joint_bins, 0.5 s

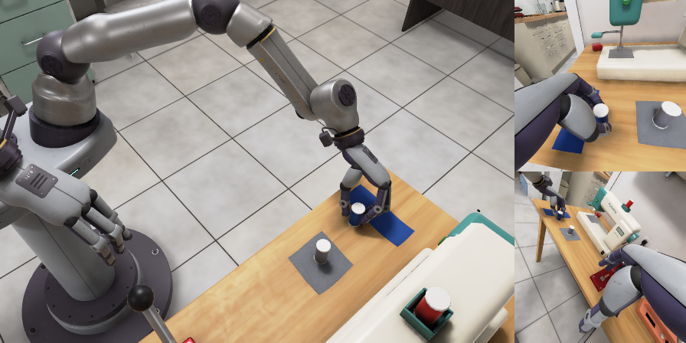R joints -37 20 121 -59 25 58, 464 0 246, 0 0 -100, 91 42 0, 106, tips 16 -12 136, 28 115 137, 6 116 138, -18 116 134. L joints 33 52 74 -122 -22 119, 689 451 33, 16 -47 -87, -94 -34 0, 25, tips 17 -29 137, 24 -69 138, 6 -71 138, -13 -68 134. Camera 896 -64 815, -44 45 -78, 72 70 0

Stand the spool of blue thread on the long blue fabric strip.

128 128 128 128 128 128 255 128 128 128 128 128 128 128 128 128 128 128 128 127 123 125 112 124 146 14 128 120 127 128 133 127 128 132 127 128 129 128
